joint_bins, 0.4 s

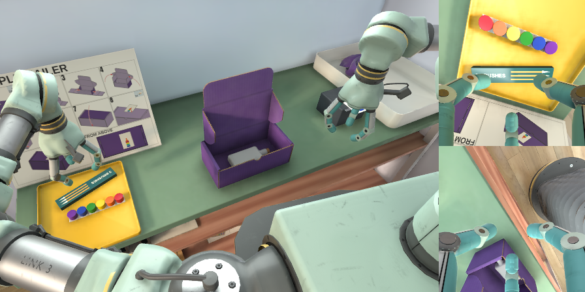R joints 110 49 -97 124 -109 109 90, 393 -211 177, 0 0 -100, -64 77 0, 45, tips 0 -31 147, 26 15 147, -26 15 147. L joints 76 63 -65 85 -143 126 126, 499 465 99, 0 1 -100, -87 50 0, 63, tips 0 40 147, 34 -20 147, -34 -20 147. Torso joints 317. Base. Camera -33 234 665, 67 -18 -73, -26 -97 0

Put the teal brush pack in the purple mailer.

128 128 128 128 128 128 128 81 128 128 128 128 128 128 128 128 128 98 127 138 126 133 99 141 117 128 128 128 128 128 128 128 128 128 128 128 128 128
